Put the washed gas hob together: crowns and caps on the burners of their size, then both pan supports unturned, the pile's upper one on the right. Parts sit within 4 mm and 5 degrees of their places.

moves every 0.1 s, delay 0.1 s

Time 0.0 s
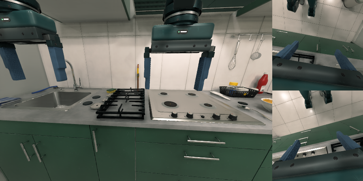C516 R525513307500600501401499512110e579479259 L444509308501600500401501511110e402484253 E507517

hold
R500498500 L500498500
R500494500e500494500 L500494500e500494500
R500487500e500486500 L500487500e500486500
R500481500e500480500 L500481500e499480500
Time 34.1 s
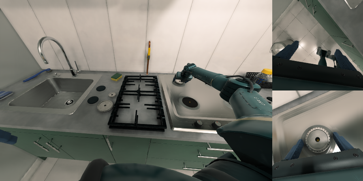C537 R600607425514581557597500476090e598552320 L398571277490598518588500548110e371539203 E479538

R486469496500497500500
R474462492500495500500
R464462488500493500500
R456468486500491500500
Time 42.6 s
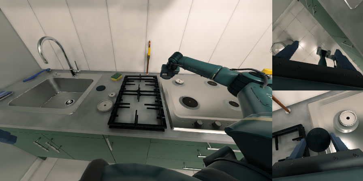C537 R565588413510581557599500483073e601544318 L398571277490598518588500548110e370539203 E479538

R531514509501506500500
R519509505501504500500
R508504502
hold
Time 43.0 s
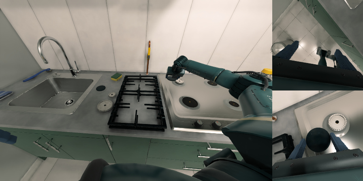C537 R577593416514581557597500475073e602546317 L398571277490598518588500548110e370539203 E479538

hold
hold
hold
R499499500
hold
R499499500
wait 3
R505501502
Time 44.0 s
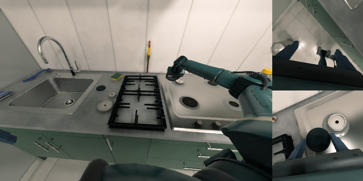C537 R577593416514581557597500475073e602546317 L398571277490598518588500548110e370539203 E479538

R512503505
R523506509
R533508513
R540509516
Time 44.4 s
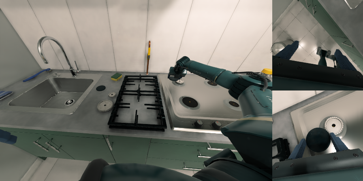C537 R586595419514581557597500475073e602547317 L398571277490598518588500548110e371539203 E479538

R539509516
R532510512
R521510508
R511511504
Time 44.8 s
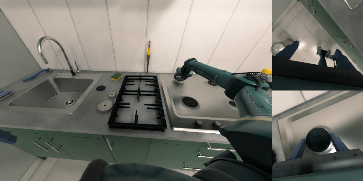C537 R598599424514581557597500476073e600549318 L398571277490598518588500548110e370539203 E479538

R506511502
R502511501
R500509500
R499506500
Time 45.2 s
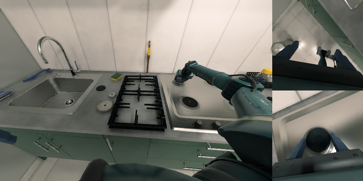C537 R601604425514581557597500475073e599551319 L398571277490598518588500548110e370539203 E479538

hold
hold
R500503500500500500518
hold
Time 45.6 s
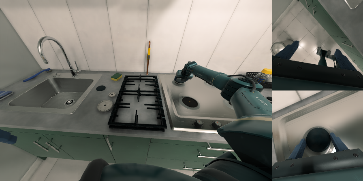C537 R601604425515581557597500476073e599551320 L398571277490598518588500548110e371539203 E479538

hold
hold
R500499499
R500494499
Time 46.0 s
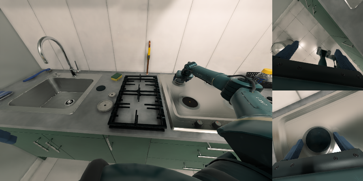C537 R601605425515581557597500476091e599551319 L398571277490598518588500548110e370539203 E479538

R500486500499500500519
R499471501499498500500
R497460499499494500500e505482500
R489455495498490500500
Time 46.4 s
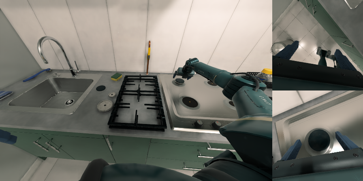C537 R600597425513581557597500477108e599549319 L398571277490598518588500548110e370539203 E479538

R478460489496487500500
R463476483496485499500
R453491478496486498500
R448500476496487498500
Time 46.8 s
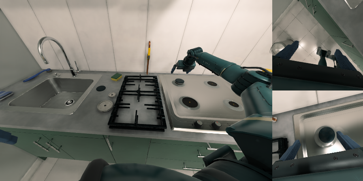C537 R586583418503584554600497499110e604543316 L398572277490598518588500548110e371539203 E479538

R446501475496487499500
R448501475497487499500
R447501475497487499500
R447502475496487498500
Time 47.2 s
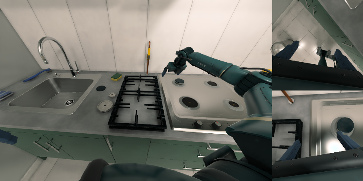C537 R564583408495587550598496518110e604543316 L398572277490598518588500548110e370539203 E479538

R447502475496487498500
R448501475496487498500e489496509
R448500475496487499500
R447500475497487499500
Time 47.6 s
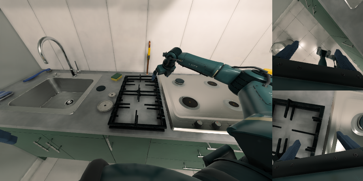C537 R545584399490589544594494534110e601543319 L398571277490598518588500548110e370539203 E479538

R448501475497487498500
R448501475496487498500
R448500475496487498500
R449500475497487499500
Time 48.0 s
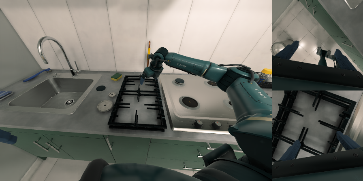C537 R522584389484591537586494551110e593542324 L398571277490598518588500548110e370539203 E479538

R449500475497487499500
R449500475496487498500
R448500475496487498500
R448501475497487498500e463496511
